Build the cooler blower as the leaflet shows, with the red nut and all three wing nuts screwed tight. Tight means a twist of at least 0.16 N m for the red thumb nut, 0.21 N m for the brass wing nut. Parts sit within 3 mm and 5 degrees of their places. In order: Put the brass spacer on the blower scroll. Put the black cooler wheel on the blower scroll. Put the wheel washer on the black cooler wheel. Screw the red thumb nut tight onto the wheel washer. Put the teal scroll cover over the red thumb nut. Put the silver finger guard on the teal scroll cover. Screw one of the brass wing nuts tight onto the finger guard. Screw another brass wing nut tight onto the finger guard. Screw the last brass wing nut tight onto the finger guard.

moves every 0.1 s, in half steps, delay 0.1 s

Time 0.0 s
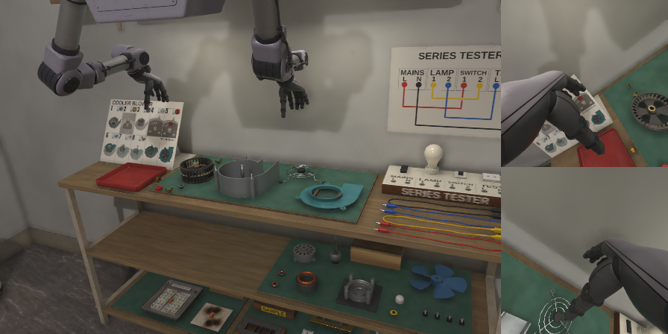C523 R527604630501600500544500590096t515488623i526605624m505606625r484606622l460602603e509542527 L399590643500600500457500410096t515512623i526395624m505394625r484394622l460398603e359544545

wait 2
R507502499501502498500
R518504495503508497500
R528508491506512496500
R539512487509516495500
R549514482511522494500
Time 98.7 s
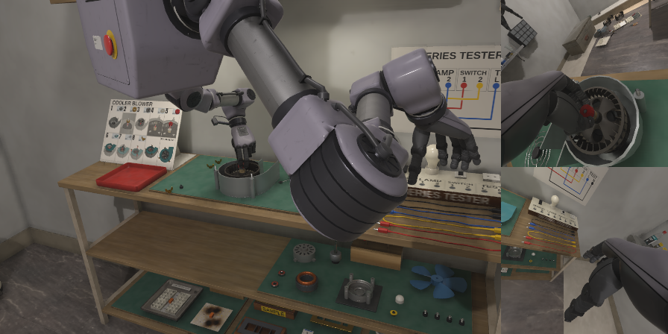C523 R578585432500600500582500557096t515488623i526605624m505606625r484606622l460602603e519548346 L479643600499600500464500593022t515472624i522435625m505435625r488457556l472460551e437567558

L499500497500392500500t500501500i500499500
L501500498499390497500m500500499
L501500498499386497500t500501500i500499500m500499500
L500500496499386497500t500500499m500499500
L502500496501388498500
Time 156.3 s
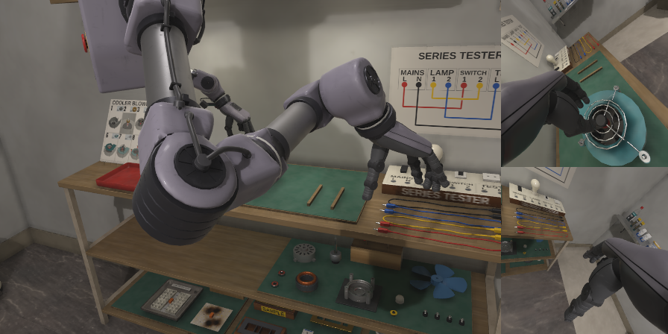C523 R556585416500600500594500533096t515488623i526605624m505606625r484606622l460602603e477548349 L479621600498600500406498535032t515477625i523430625m505430625r489460566l473463559e390529598

Lt500503500i501495501m500504498
Lt500514502i502484503m500516487
Lt500526500i502476501m500525469
Lt500528498i502475498m500521461
Lt500521497i502482497m500509470
Lm500501482
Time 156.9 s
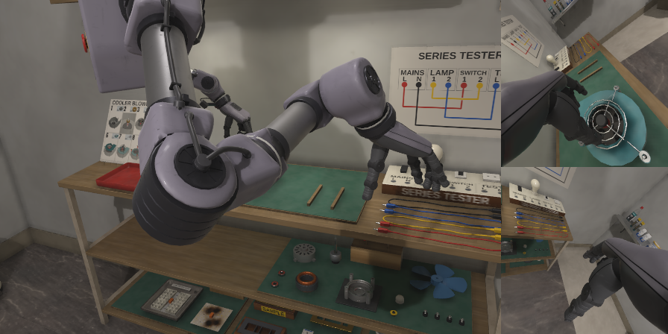C523 R556585416500600500594500533096t515488623i526605624m505606625r484606622l460602603e476548349 L479621600498600500406498535065t515508624i526398626m505457583r489460566l473463560e390529598

hold
Lm500500496
hold
Lm500500499 B499500500
B493506500
B482517500
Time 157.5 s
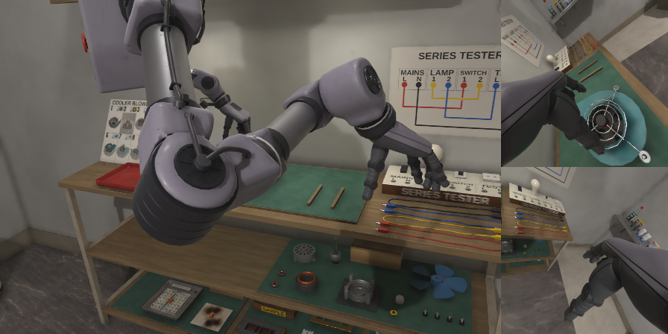C523 R556585416500600500594500533096t515488623i526605624m505606625r484606622l460602603e475548349 L479621600498600500406499535070t515512623i526397625m505457575r489460566l473463560e389529598

B471529500
B465535501
B466533501
B473526500
B485515500
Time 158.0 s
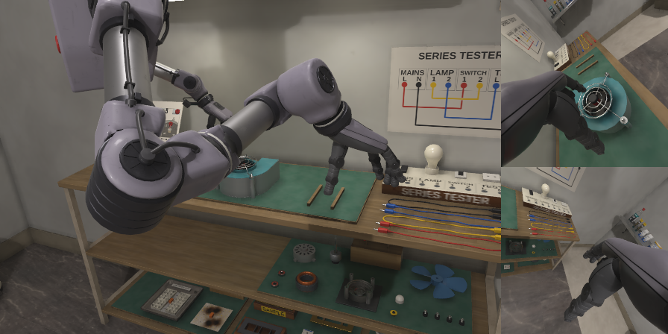C523 R536586426500600500594500533096t515488623i526605624m505606625r484606622l460602603e456548359 L458621609498600500406498535070t515512623i526397625m505457574r489460566l473463560e369529607

hold
hold
hold
hold
hold
